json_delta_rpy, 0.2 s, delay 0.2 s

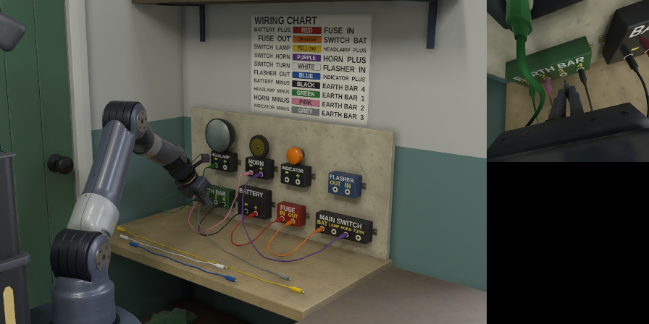R 697 211 849, 64 0 -77, -1 -100 0, 10. Base. Camera -749 -1180 1432, 74 63 -22, 65 -76 0

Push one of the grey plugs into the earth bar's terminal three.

{"arm": {"grip": 0.00}}
